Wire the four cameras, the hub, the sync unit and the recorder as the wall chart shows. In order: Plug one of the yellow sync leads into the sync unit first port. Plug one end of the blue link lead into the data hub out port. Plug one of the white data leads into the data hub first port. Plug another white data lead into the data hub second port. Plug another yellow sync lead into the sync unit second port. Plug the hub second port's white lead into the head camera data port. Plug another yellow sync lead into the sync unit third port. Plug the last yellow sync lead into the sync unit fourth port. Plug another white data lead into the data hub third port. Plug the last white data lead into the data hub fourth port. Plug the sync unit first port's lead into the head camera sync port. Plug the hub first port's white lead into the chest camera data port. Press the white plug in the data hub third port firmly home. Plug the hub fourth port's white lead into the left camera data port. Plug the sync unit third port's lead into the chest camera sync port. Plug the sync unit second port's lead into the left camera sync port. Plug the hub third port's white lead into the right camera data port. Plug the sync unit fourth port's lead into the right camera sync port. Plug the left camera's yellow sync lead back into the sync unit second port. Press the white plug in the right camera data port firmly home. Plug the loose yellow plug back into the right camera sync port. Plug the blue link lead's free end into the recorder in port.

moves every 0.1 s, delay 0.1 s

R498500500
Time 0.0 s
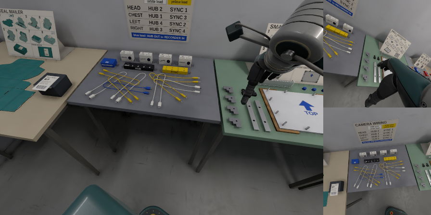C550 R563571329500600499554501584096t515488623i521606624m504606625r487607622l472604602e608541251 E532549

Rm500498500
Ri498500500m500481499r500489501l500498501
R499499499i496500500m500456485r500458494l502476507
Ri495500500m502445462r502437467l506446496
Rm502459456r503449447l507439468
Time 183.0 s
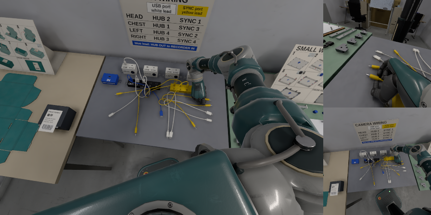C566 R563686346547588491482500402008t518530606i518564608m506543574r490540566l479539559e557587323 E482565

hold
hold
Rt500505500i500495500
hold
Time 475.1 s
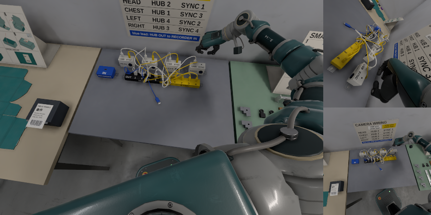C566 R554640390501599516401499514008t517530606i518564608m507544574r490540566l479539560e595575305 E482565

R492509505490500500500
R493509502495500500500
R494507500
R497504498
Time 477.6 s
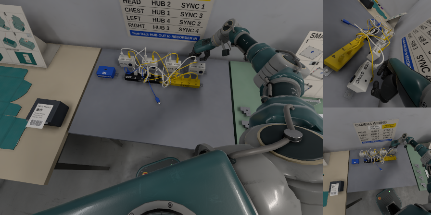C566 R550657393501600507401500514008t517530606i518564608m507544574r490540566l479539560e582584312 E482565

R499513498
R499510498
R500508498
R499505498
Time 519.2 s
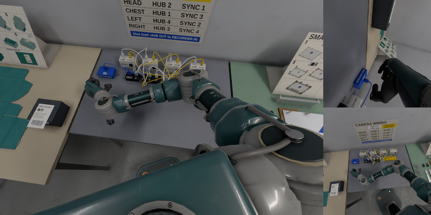C566 R429645344506547588400500507021t516522607i517572608m506544574r490541566l478539560e531602317 E482565

R537489469495498500500e536499502
R538490470495498500500t500497500e537498501
R538491470494498500500i500501500e536497499
R538491469494498500500e535496497
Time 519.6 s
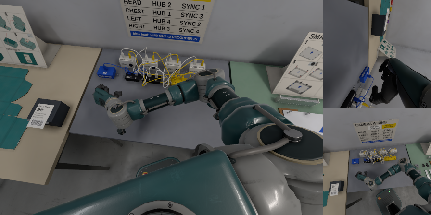C566 R442641333504553585400500504028t516517607i516577607m506544574r490541566l478539560e542602317 E482565

R537491470495498500500e534496496
R533492474496499500500e530496496
R527493478496499500500
R519495484497499499500
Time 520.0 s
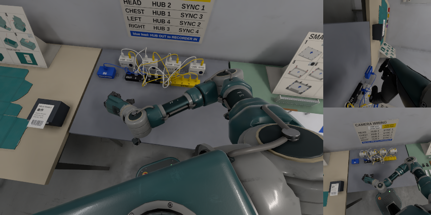C566 R458638320501560580400499501028t516517607i516577607m506544574r490541566l478539560e558600315 E482565

R511497490
R504499495499500500500
hold
hold
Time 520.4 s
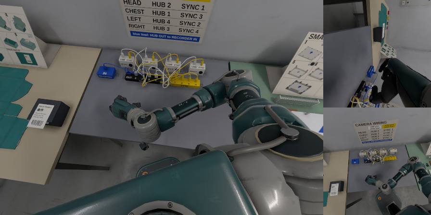C566 R462637317500562579400500500028t516517607i516577607m506544574r490541566l478539560e560600314 E482565

hold
hold
hold
hold
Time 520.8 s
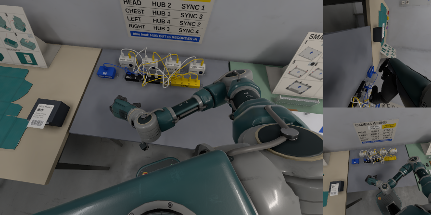C566 R463637317500562578400500501028t516517607i516577607m506544574r490541566l478539560e561600314 E482565

R499500499
hold
hold
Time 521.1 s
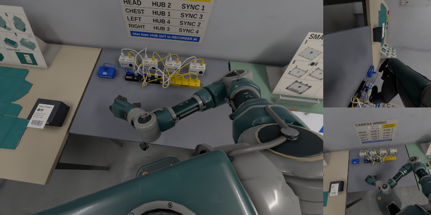C566 R462637317500562578400500501028t516517607i516577607m506544574r490541566l478539560e561600314 E482565

hold
hold
hold
R499500499
done
